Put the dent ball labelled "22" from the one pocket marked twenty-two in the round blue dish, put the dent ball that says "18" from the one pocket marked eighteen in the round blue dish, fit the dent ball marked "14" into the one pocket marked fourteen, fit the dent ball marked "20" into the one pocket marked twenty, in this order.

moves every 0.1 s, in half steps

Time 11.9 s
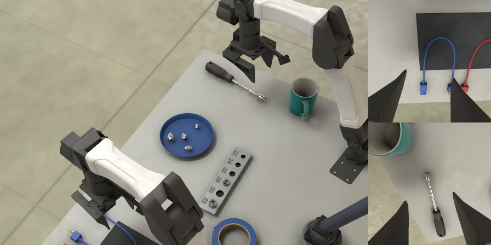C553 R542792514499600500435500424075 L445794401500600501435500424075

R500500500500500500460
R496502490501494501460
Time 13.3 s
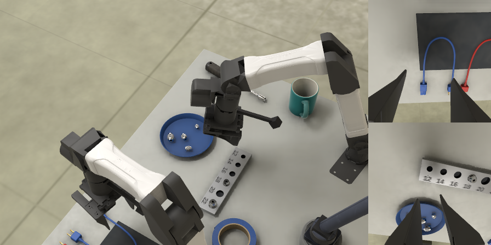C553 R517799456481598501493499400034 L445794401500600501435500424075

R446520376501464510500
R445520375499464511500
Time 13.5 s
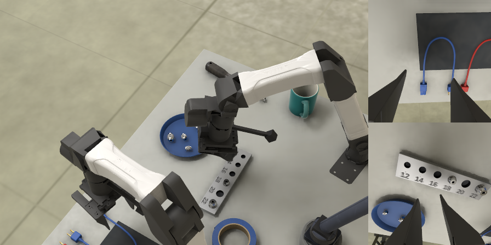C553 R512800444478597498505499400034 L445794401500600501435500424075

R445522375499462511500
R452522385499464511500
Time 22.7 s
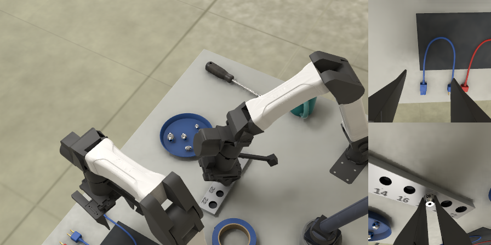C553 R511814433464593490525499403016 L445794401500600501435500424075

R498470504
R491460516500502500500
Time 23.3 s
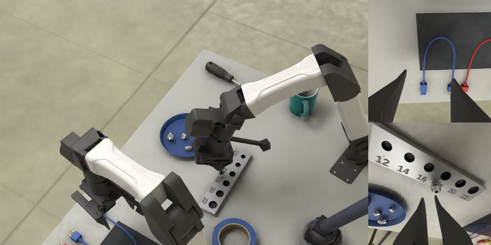C553 R505806444463593492522500402012 L445794401500600501435500424075

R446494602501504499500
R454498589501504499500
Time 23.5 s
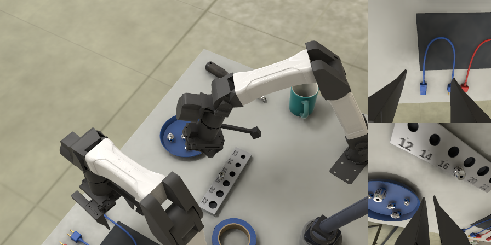C553 R499805454463593493520501402014 L445794401500600501435500424075

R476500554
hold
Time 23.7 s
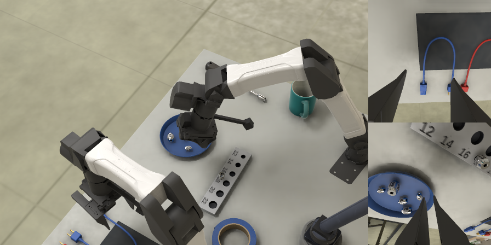C553 R496805460463593494519501402014 L445794401500600501435500424075

hold
R500498497500500500516
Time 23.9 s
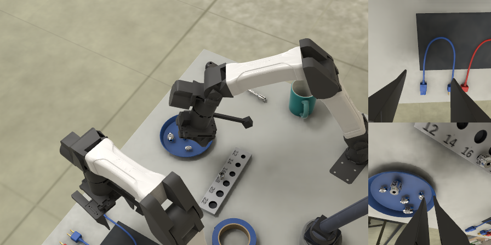C553 R496805461463593494519501402014 L445794401500600501435500424075

R508494482500500494500
R519488464499500487500
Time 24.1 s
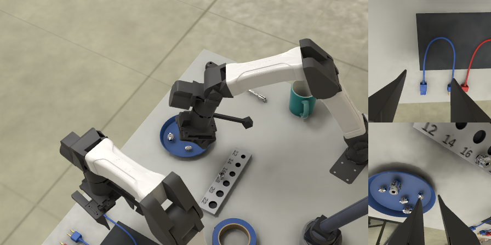C553 R496804460464593494519501402030 L445794401500600501435500424075

R535494437500500479500
R549504416500500476500
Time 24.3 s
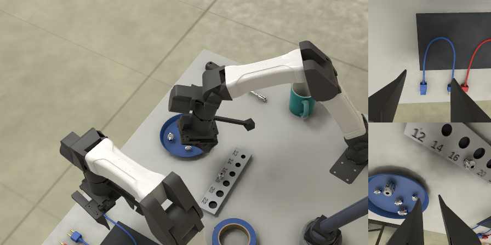C553 R498803456467594494520500402030 L445794401500600501435500424075

R550514415502500475500
R543518427503500479500
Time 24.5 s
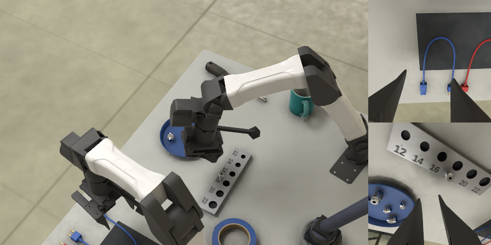C553 R504804446477597493520498402030 L445794401500600501435500424075

R530520447504500483500
R520518466505500488500
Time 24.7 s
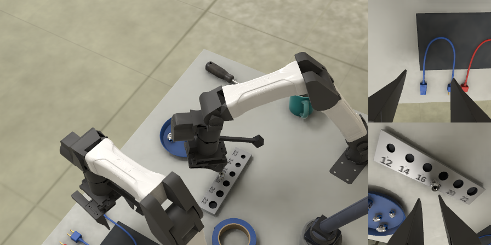C553 R507806440482598494520498402030 L445794401500600501435500424075

R509512484
R505508493
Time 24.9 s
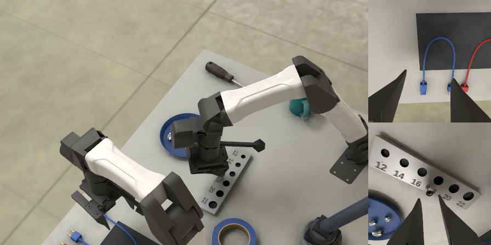C553 R508807438485599495520498402030 L445794401500600501435500424075

hold
hold
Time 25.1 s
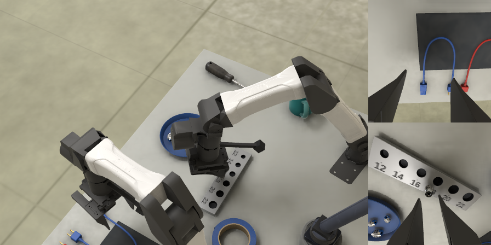C553 R508807438485599495520498402030 L445794401500600501435500424075

R501516501
R499528501
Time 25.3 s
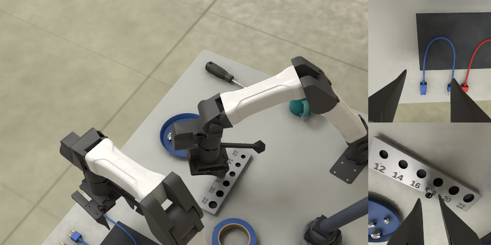C553 R508809438485599495520498402030 L445794401500600501435500424075

R499532501
R499526501
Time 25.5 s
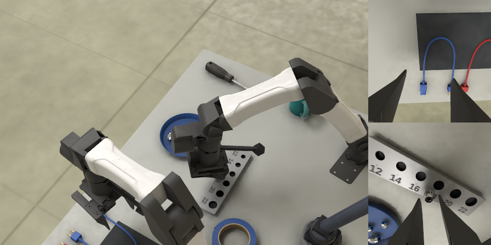C553 R508811438485599495520498402030 L445794401500600501435500424075

R498520504
R497516503
